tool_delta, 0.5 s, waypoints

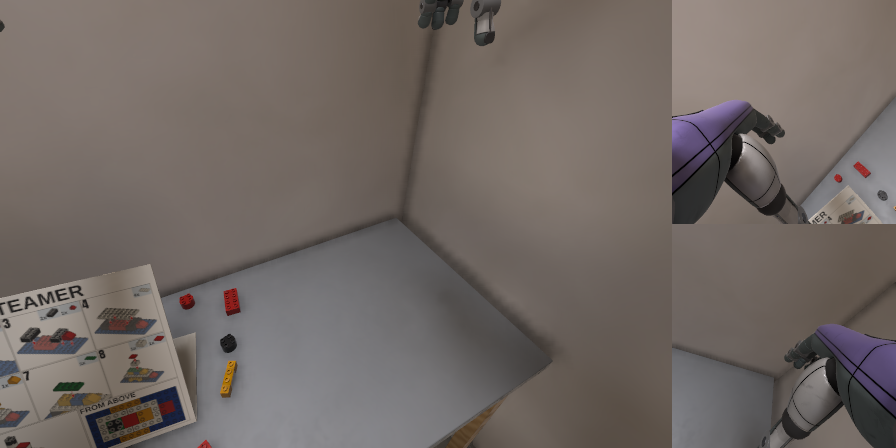R 117 37 369, 0 100 0, -17 0 99, 96, tips 15 -12 123, 21 106 124, 4 106 125, -13 107 122. L -322 30 288, 0 100 0, 17 0 -99, 96, tips 15 12 123, 23 -106 124, 6 -106 125, -10 -40 66. Base. Head -10 39. Camera 635, 0 63 78, 100 0 0

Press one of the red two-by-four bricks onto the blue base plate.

R502498499500500500500 L498502500501500500500t500500500i499500500m500500500r500500500 B513490481
